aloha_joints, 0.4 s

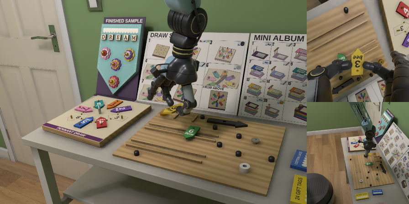R joints 41 72 14 86 -8 28 -81, 666 -313 97, 2 19 -98, 61 77 16, 26, tips 0 -27 158, 30 100 174, 0 22 160, -30 110 169. Torso joints 817. Camera -135 -589 495, 84 36 -40, 36 -93 -8
[0.719, 1.261, 0.243, 1.507, -0.136, 0.487, -1.418, 0.17, 0.000, -0.027, 0.158, 0.030, 0.100, 0.174, 0.000, 0.022, 0.160, -0.030, 0.110, 0.169, 0.817]

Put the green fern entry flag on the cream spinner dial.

[0.785, 1.415, 0.280, 1.193, -0.345, 0.789, -1.819, 0.08, 0.000, -0.024, 0.157, 0.030, 0.100, 0.174, 0.000, 0.016, 0.157, -0.030, 0.111, 0.168, 0.817]
